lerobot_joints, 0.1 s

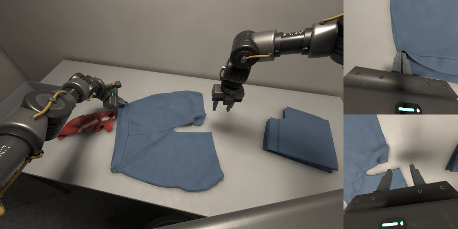R joints 100 37 -119 100 -65 -1 -13, 540 -305 148, 7 -3 -100, -27 -96 1, 48. L joints 74 3 -132 20 -17 43 -131, 744 133 39, 22 -49 -84, -96 6 -28, 2. Torso joints 803. Base. Head -10 52. Camera 124 -13 691, 61 -11 -79, -17 -98 0
{"right_j1.pos": 99.7, "right_j2.pos": 37.0, "right_j3.pos": -119.3, "right_j4.pos": 99.9, "right_j5.pos": -65.1, "right_j6.pos": -0.9, "right_j7.pos": -12.8, "right_grip.pos": 44, "left_j1.pos": 73.9, "left_j2.pos": 3.4, "left_j3.pos": -132.0, "left_j4.pos": 20.2, "left_j5.pos": -16.9, "left_j6.pos": 43.4, "left_j7.pos": -130.8, "left_grip.pos": 2, "t1.pos": 802.7, "forward.pos": 0.0, "left.pos": 0.0, "turn_left.pos": 0.0, "pan.pos": -10.1, "tilt.pos": 52.0}

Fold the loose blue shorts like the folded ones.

{"right_j1.pos": 95.8, "right_j2.pos": 31.8, "right_j3.pos": -119.2, "right_j4.pos": 93.7, "right_j5.pos": -63.3, "right_j6.pos": 0.3, "right_j7.pos": -16.1, "right_grip.pos": 44, "left_j1.pos": 74.0, "left_j2.pos": 3.3, "left_j3.pos": -132.1, "left_j4.pos": 20.2, "left_j5.pos": -16.9, "left_j6.pos": 43.5, "left_j7.pos": -130.8, "left_grip.pos": 1, "t1.pos": 802.7, "forward.pos": 0.0, "left.pos": 0.0, "turn_left.pos": 0.0, "pan.pos": -10.0, "tilt.pos": 52.0}
